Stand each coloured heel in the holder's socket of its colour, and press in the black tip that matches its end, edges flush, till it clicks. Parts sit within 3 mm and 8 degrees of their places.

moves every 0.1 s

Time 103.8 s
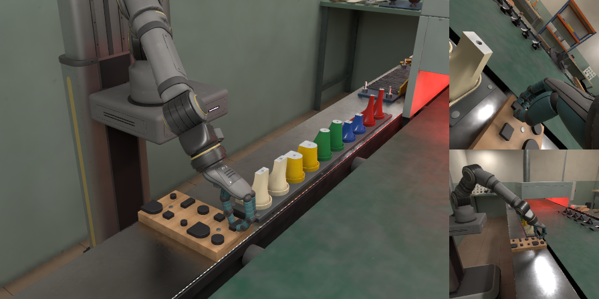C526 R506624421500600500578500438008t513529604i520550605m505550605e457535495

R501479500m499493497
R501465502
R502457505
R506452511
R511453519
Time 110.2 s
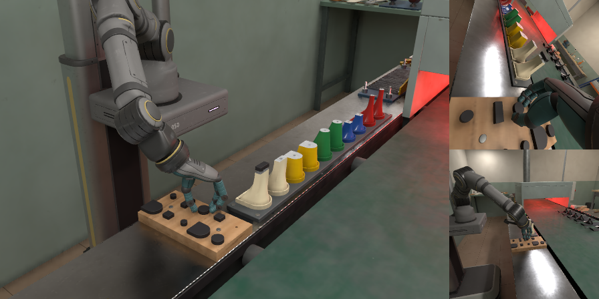C526 R491624433500600501599500510020t513522604i520555605m506555605e445540493

Rt500503500i500496500m500496500
Rt500499500i500496500m500501500
Rt500505499i499499499m499498499
Rt501511497i499497499m499495498
Rt502517495i499494498m499493497
Rt502515496
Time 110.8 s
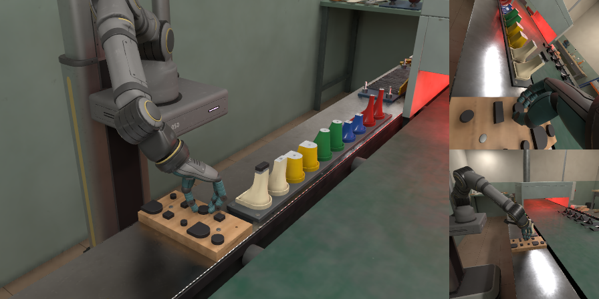C526 R491624433500600501599500510016t513524604i520554605m505553605e445540493

R501493500t501514496i499492498m500493498
R501480500
R507465505
R516453514m500493497
R530453527
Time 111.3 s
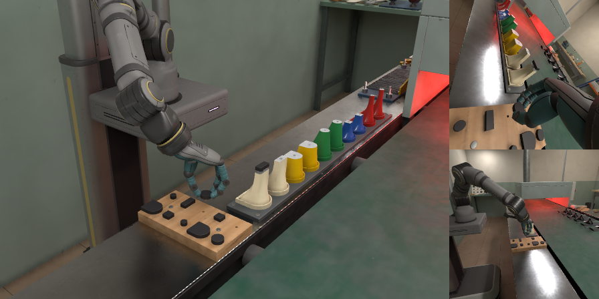C526 R493614435500600500599500510016t513525604i520553605m505553605e446533497

R543460538
R551472546
R556482549
R557489551
R558494551
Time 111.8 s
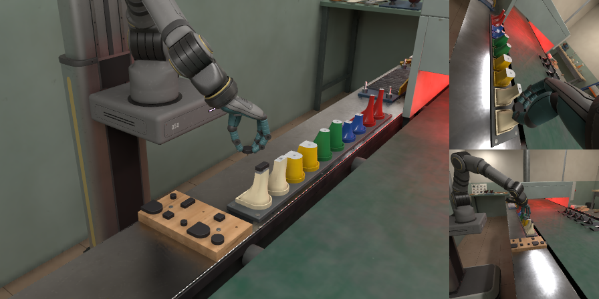C526 R515601455500600500599500510016t513525604i520553605m505553605e453519509

R558497552
R558499551
R558500551
R558501551499500499500
R556502550
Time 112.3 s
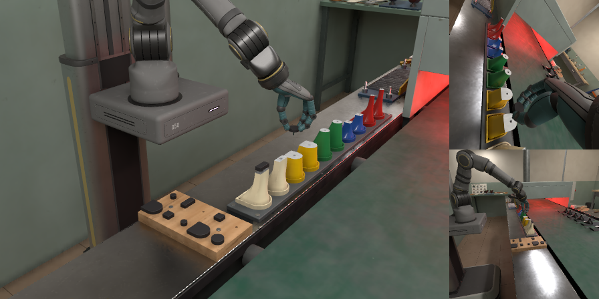C526 R541600479500600500599500510016t513525604i520553605m505553605e463515516

R552504546
R544506539
R533508529
R521507518
R510504508
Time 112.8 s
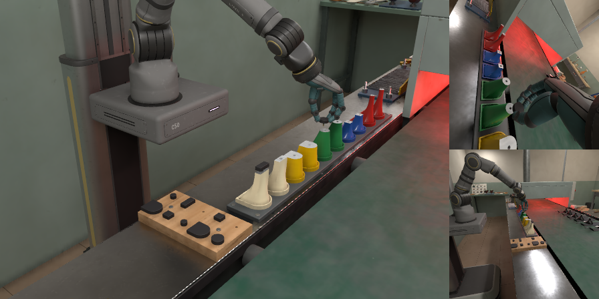C526 R559603495500600499599500510016t513525604i520553605m505553605e472516519

hold
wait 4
R499500499
hold
hold
hold
